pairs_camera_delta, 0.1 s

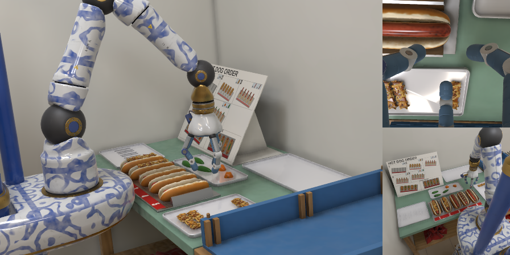R 46 102 1710, 8 97 25, 100 -7 -6, 54, tips 0 -35 147, 30 18 147, -31 18 147. Base. Camera 609, -9 -97 -24

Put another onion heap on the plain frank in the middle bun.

position x=+32 y=+7 z=-38 rotation rx=-1.4 ry=-11.0 rz=-3.3 grip=-1 thumb thumb_x=+0 thumb_y=+0 thumb_z=+0 index index_x=+0 index_y=+0 index_z=+0 middle middle_x=+0 middle_y=+0 middle_z=+0 | base forward=+0 left=+0 turn_left=+0.0
